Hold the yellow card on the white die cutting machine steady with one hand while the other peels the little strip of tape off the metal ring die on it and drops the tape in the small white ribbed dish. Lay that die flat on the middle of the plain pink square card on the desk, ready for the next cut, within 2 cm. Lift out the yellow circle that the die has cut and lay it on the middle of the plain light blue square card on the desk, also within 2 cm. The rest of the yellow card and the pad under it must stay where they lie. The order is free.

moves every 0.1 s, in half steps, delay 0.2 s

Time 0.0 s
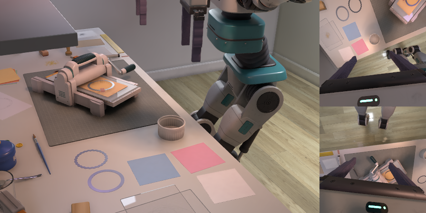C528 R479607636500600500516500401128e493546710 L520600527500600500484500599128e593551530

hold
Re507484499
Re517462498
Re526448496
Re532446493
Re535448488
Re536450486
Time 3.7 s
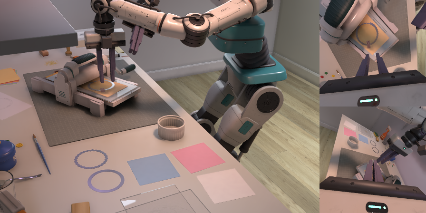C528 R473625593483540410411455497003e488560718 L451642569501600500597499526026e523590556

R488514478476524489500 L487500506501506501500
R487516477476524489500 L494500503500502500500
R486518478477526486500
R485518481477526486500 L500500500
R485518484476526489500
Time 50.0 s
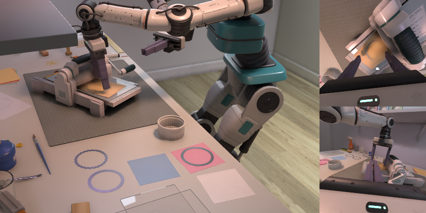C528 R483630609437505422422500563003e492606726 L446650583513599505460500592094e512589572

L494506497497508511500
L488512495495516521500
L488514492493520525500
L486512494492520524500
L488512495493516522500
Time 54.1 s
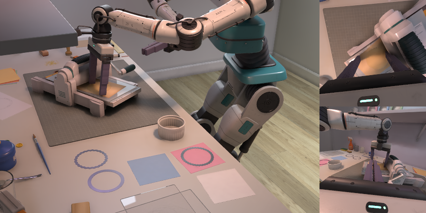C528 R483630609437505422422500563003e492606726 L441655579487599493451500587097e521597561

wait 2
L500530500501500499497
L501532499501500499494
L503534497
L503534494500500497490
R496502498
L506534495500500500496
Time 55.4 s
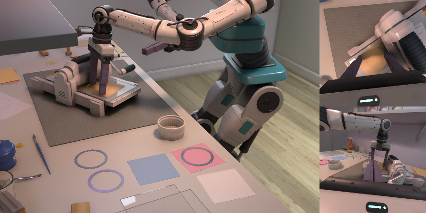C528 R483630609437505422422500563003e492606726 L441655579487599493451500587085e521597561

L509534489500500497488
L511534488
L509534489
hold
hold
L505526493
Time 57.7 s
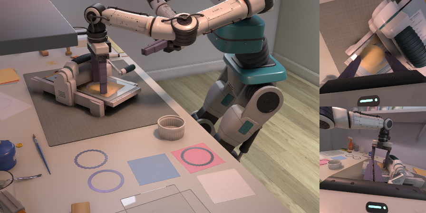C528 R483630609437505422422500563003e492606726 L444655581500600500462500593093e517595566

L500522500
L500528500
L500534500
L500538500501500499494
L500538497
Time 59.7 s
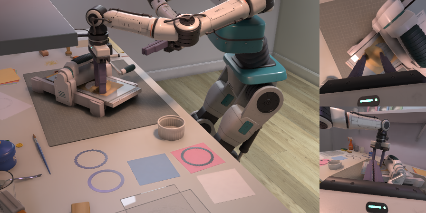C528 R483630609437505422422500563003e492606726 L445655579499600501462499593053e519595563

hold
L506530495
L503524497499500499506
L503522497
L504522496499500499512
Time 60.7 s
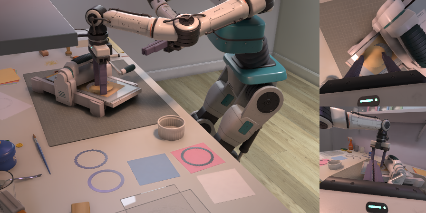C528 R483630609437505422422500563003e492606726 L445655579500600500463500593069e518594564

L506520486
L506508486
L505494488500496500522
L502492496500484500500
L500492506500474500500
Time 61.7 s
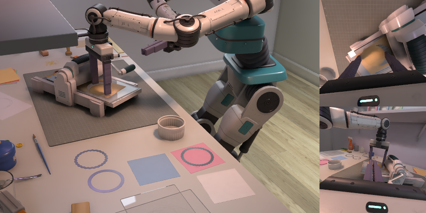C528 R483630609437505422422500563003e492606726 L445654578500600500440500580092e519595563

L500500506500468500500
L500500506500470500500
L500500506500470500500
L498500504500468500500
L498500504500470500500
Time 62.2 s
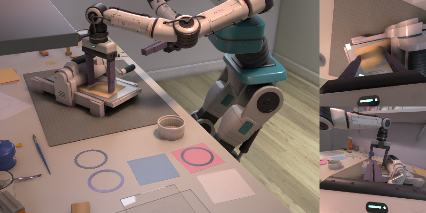C528 R483630609437505422422500563003e492606726 L445654580500600500419500558092e518596564

L498502504500482500500
hold
L500502500
hold
hold
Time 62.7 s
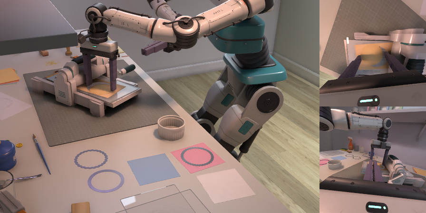C528 R483630609437505422422500563003e492606726 L445654581500600500410500543092e518596565

hold
L504502499499508499500
L507504496499514499500
L506508497500510500500
L503510500500504500500
L501512501
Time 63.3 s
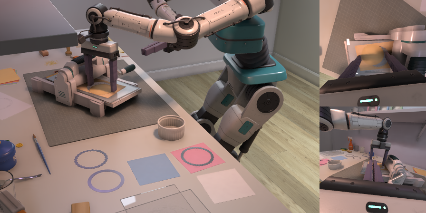C528 R483630609437505422422500563003e492606726 L446655580500600500413501549092e519597564

L500516500
L501522501e500502500
L501528501
L501534501
L501540501501500499497
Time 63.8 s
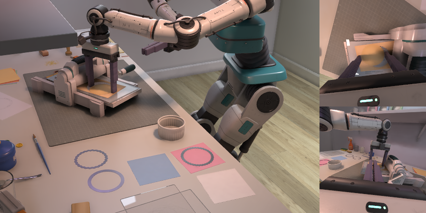C528 R483630609437505422422500563003e492606726 L446655580500600499413500550091e519596564

hold
L503540500501500499494
hold
L503542500499500499495
hold
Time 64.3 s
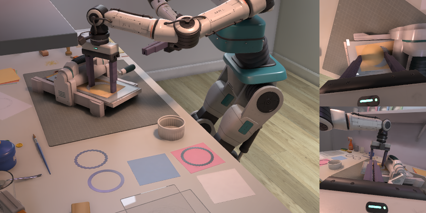C528 R483630609437505422422500563003e492606726 L446655580500600500413500550086e519596564

L503542500501500499494
L504542499
L506542497500500497494
hold
hold
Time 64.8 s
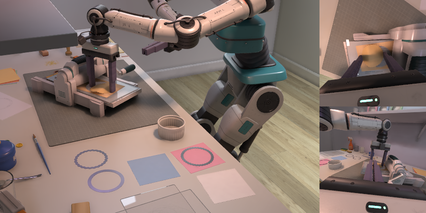C528 R483630609437505422422500563003e492606726 L446655580500600500413500550077e519597564

hold
L506530497
L506520497500500497491
L507518496
L512518495500498497493
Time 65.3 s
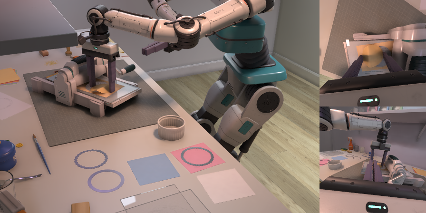C528 R483630609437505422422500563003e492606726 L446655581500600500413500550069e519597564

L515518492
L513518491499500499493
L513518491
L512518492499500496493
L512518492
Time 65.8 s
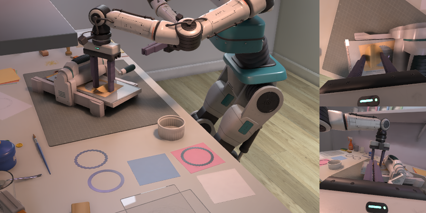C528 R483630609437505422422500563003e492606726 L448655580499600500413499550057e520598562

L510518493
hold
hold
hold
L503518500499500499505
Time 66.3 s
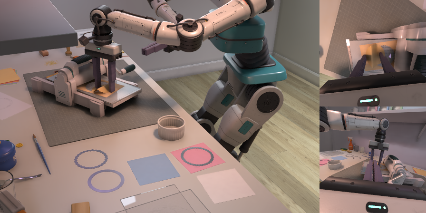C528 R483630609437505422422500563003e492606726 L449655579500600500413500550050e521598561

L504520504499500499510
L504520507
L502520509500500497511
L502520509
L502520509500500497505
L502520511
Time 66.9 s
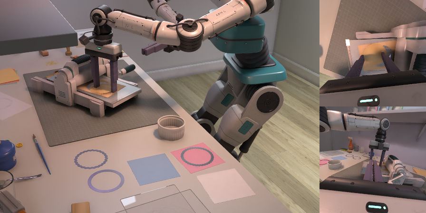C528 R483630609437505422422500563003e492606726 L449655580500600499413500550066e521598562

L504520510
hold
L504520510
L504520510
hold
R497504497
R492512488 L503518506
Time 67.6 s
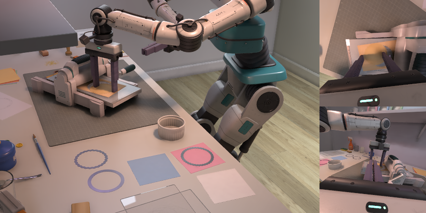C528 R483630609437505422422500563003e492606726 L449655580500600499413500549071e521598562

R484522477501502499500 L501516501501500499500
R475532463503504497500
R470540455503504497500 L501516499
R469544450503504497500e510514451
R468546453503504497500e511514450
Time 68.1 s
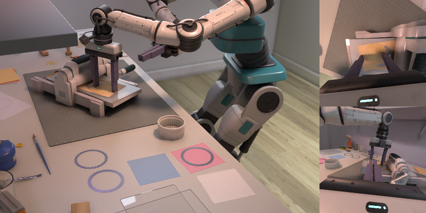C528 R478637601436507424423500564003e494609719 L449655580500600500413500549071e521598562

R473544455501504499500e514516455
R475540463501502499500
R480536472
R484534479
R489528485
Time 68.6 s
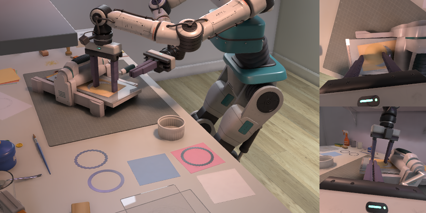C528 R471647590434508426425500566003e497614708 L449655580500600500413500549071e521598562

R492522491
R496514496
R497510497
R497510497
R499514499
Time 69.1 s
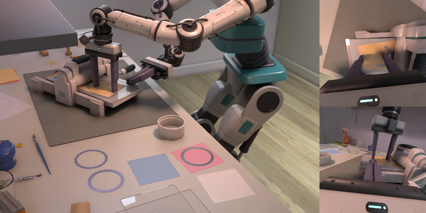C528 R469652588434508425425500566003e499616705 L449655580500600500413500549071e521598562

R500520500 L503516500
R500526503 L503518500
R500532503
R500538503
hold
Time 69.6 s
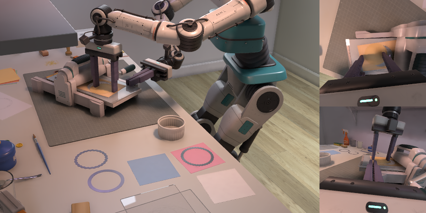C528 R469652587434505425425500566003e500617704 L449655580499600499413500549071e521598562

hold
L507518496501504499500
L513518491501508499500
L516518485500508497500
L515518484500508497500
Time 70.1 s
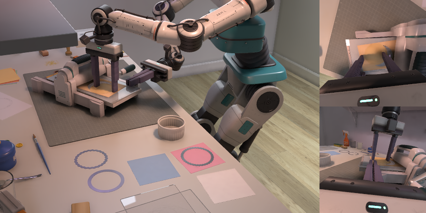C528 R469653587434503425425500566003e501618704 L450655580499600500415499552070e522598561

L514518485501508499500
L514518485499508499500
L512518484499508499500
L511518485500508500500
L509518486
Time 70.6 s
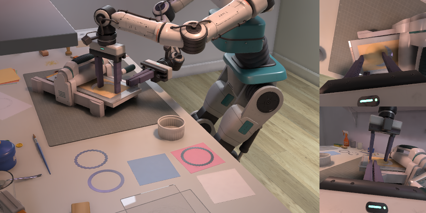C528 R469653587434503425425500566003e501618704 L453655579500600500419500559070e524599558

hold
hold
hold
R498534504 L502514496
R498530504 L501508499
R497528506 L500500500
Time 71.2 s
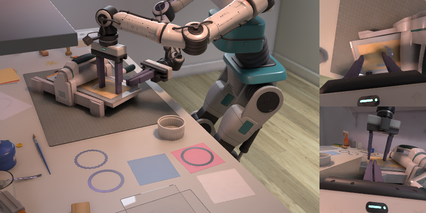C528 R469653587434504425425500566003e501618704 L454655578500600500420500560071e525599557

R497526508 L499494501501500499521
R492524512 L485492508500498500500
R491524517507498493500 L475494517499496499500
R485524522506496495500 L474498518499494499500
R482524525 L477500516
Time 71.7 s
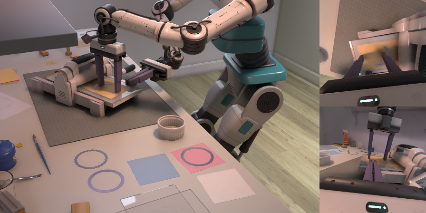C528 R468652588435505424424500565003e499617706 L451654580501600500419501559090e522598560

R483524520506498495500 L481500512500496500500
R485524519 L487502509
R489524515506500495500 L491504505
R495526510 L496506501
R503528503
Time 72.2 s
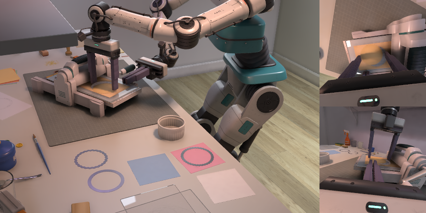C528 R465652592437505423422500563003e498615710 L447654583501600499417501556092e518597565

R506532500
R504532499e499498493
hold
hold
R503532506
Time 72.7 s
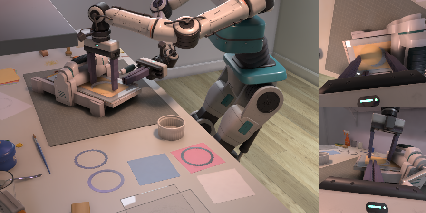C528 R465652591437504423423500563003e498615709 L447654583501600499417501556092e519597564

hold
hold
L497504497
hold
L496504498
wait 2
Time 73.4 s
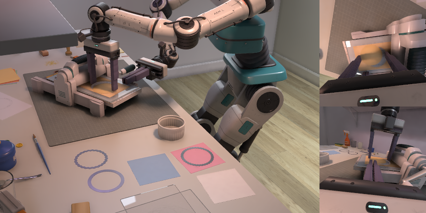C528 R465652591437504423423500563003e498615709 L447654583501600499417501556092e518597565

hold
R501536504 L506506497500502500500
R501538504 L512508495500504500500
L509510495
L501512499501502499500
L497516500
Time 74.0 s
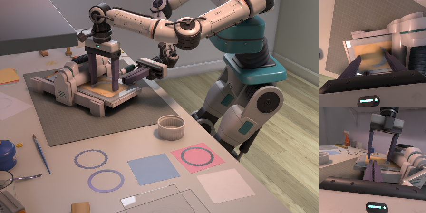C528 R465652591437504423423500563003e498615709 L449655582500600499419501558092e520598563

L499520499
L500528500e503502497
L500536500e504506499
L500542500
L501548499500500497496
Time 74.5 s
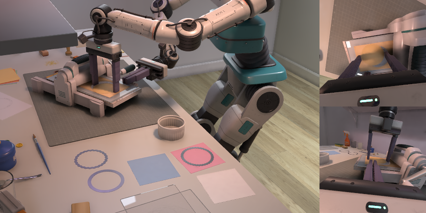C528 R466653591437503423423500563003e498615709 L449655582500600499419500558092e520597563

L501550499
L501550499500500497493
hold
L503550497501500499495
hold
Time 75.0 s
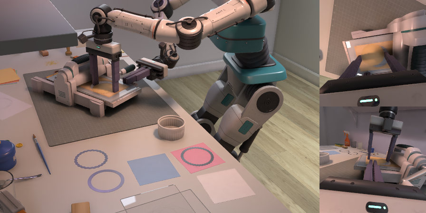C528 R466653591437503423423500564003e498615709 L449655582500600499419500558086e520597563

L504550496
hold
L504550496500500497494
hold
L506550495500500497493
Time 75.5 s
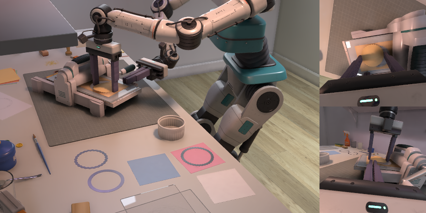C528 R466653591437503423423500563003e498615709 L448655583500600499419500558081e520597563

hold
L506550495500500497490
L507550493500500497490
L509550492500500497492
hold
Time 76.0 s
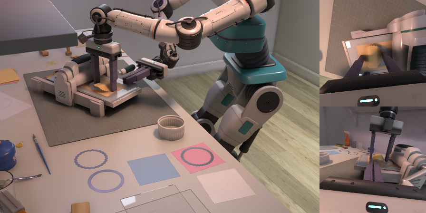C528 R466653591437503423423500563003e498615709 L448655583500600499419500558071e520597563

L509550492500500497492
L509550492
L510550491500500497490
L510550491
L510550491500500497490
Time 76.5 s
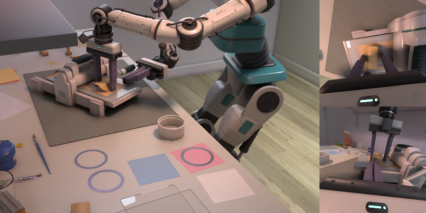C528 R466653591437503423423500563003e498615709 L449655582500600499419500558054e520598562

L510550491
L509550492
hold
hold
L507542493501500499495
L506534495
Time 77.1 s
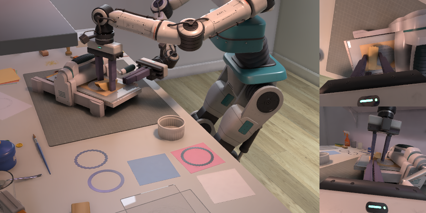C528 R466653591437503423423500563003e498615709 L450655582500600499419500558046e521598561

L503528494
L505522493
L508520490
L511520485
L512520484
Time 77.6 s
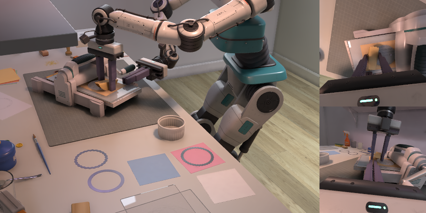C528 R465653591437503423423500563003e498615709 L450655581500600500419500558040e522598560

hold
hold
hold
R497504497500500500500 L497504497500500500500
hold
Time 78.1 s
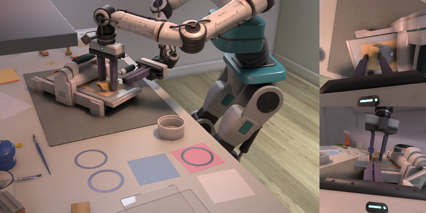C528 R465653591437503423423500563003e498615709 L452655580500600500419500558041e523599559

hold
hold
hold
L500500500
L500496500
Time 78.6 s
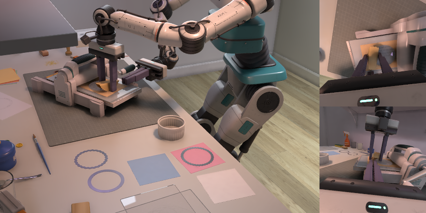C528 R465652591437503423423500563003e498616709 L451655580500600500419500558041e523599559

L500488500
L500480500
L499474501
L499474501
L500484500
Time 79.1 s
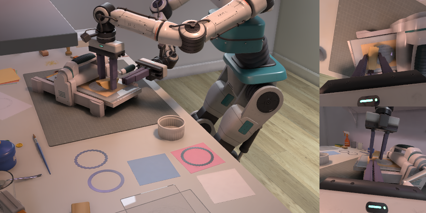C528 R465652591437503423423500563003e498615709 L452652580500600500419500558041e523597559

hold
hold
hold
R499504501507500493500 L505502488
R501502501512500489500 L511502471
